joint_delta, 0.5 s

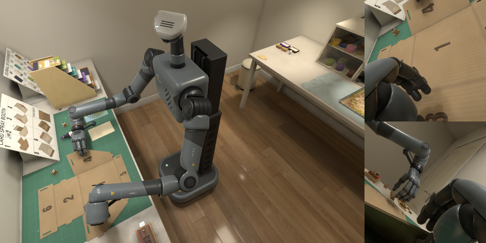R joints 30 14 1 67 96 -81 -90, 612 -71 872, 16 71 -69, -1 70 72, 22, tips 17 25 124, 25 64 125, 6 64 125, -13 41 66. L joints 24 37 -10 89 66 -83 -47, 591 280 860, -2 6 -100, -44 90 6, 51, tips 17 -13 124, 27 -80 125, 6 -80 125, -16 -81 121. Torso joints 670. Base. Camera 380 702 1786, -29 -59 -75, -89 46 -2

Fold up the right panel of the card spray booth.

R500500500500500500500482t500508500i498488500m500489500r500500500 L500500500500500500500501t500500500i500500500m500500500r500500500
